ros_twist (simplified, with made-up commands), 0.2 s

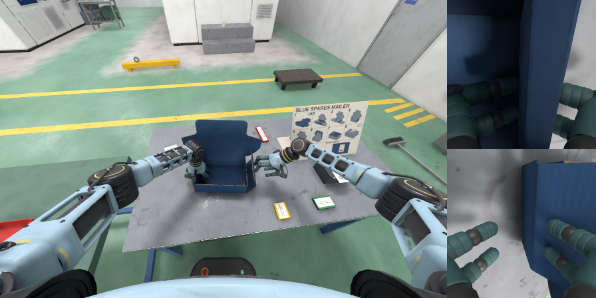R 512 -180 86, 2 60 -80, 3 80 60, 51, tips 19 -32 116, 19 35 121, -19 35 121, -19 -36 120. L 519 132 2, -4 4 -100, 2 100 4, 4, tips 19 13 107, 19 -7 108, -19 -8 108, -19 12 108. Base. Head 0 50. Camera 126 -3 706, 64 0 -77, 0 -100 0

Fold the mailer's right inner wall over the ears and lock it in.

right_twist: {linear: {x: 0.006, y: 0.143, z: -0.002}, angular: {x: 0.28, y: 0.01, z: 0.00}}
right_gripper: {position: 0.046}
right_thumb: {thumb_x: 0.003, thumb_y: 0.022, thumb_z: -0.020}
right_index: {index_x: 0.000, index_y: 0.011, index_z: 0.010}
right_middle: {middle_x: 0.000, middle_y: 0.012, middle_z: 0.009}
right_ring: {ring_x: 0.000, ring_y: -0.009, ring_z: 0.006}
left_twist: {linear: {x: 0.000, y: 0.000, z: 0.000}, angular: {x: 0.00, y: 0.00, z: 0.00}}
left_gripper: {position: 0.000}
left_thumb: {thumb_x: 0.000, thumb_y: 0.000, thumb_z: 0.000}
left_index: {index_x: 0.000, index_y: 0.000, index_z: 0.000}
left_middle: {middle_x: 0.000, middle_y: 0.000, middle_z: 0.000}
left_ring: {ring_x: 0.000, ring_y: 0.000, ring_z: 0.000}
cmd_vel: {linear: {x: 0.000, y: 0.000}, angular: {z: 0.00}}
head: {pan: 0.00, tilt: 0.00}
